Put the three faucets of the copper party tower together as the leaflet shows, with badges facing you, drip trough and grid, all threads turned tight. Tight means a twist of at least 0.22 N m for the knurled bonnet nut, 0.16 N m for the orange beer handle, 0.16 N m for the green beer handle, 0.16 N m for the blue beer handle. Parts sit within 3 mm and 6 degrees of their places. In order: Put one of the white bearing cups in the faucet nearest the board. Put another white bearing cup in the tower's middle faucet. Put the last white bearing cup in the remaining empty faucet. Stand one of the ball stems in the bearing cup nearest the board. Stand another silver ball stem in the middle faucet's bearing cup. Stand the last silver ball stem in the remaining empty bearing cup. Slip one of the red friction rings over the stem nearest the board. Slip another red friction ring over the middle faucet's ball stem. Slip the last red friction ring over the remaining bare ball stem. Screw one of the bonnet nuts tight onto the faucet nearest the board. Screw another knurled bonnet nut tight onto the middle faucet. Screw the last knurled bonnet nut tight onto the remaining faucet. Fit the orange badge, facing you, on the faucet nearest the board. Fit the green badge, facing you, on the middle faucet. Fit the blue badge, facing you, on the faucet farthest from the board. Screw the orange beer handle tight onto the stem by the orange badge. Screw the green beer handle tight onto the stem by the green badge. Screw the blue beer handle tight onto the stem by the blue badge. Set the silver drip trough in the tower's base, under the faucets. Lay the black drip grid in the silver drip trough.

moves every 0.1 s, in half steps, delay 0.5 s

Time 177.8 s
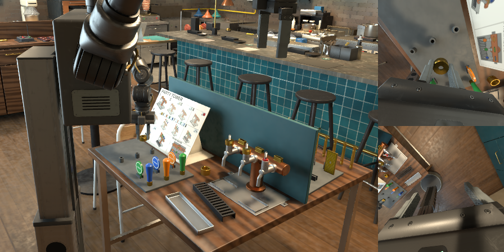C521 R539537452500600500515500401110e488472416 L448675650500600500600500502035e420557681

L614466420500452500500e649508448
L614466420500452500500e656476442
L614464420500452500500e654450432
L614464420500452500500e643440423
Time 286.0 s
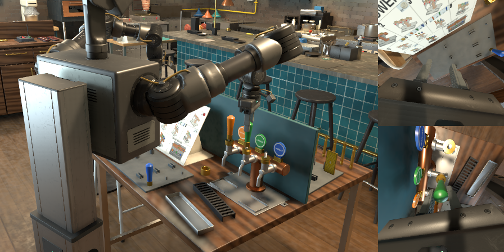C521 R555635586500600500445500416030e565545529 L457632682500600500490500400044e401548659

R500500500501630502500e500500500
R500500500501630502500e497496499
R500500500500630500500
R500500500500630500500e502504499
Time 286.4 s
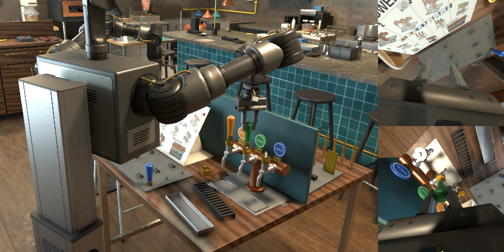C521 R555635586500600500401500489030e565547529 L457632682500600500490500400044e401548658

R500500500501630502500e499496498
R499500498500630500500
R499500498500630500500e502504499
R500500500500628500500e499496498
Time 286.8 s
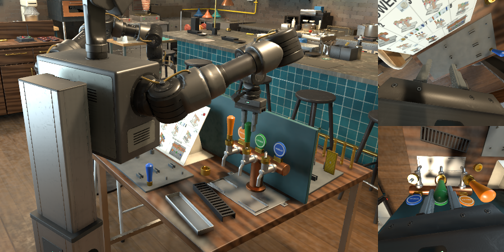C521 R555635586500600500430500571030e565547529 L457632682500600500490500400044e402548659

R500500500500630500500
R498500501500630500500e502504499
R498500501500630500500e498496501
R498500501500630500500
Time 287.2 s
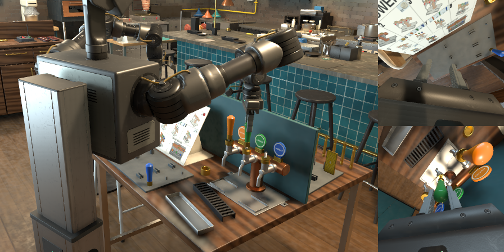C521 R555635586500600500500500600030e565547529 L457632682500600500490500400044e402548659

R498502501500622500510e502506499
R500502500500580500509
hold
R499498498500506500500
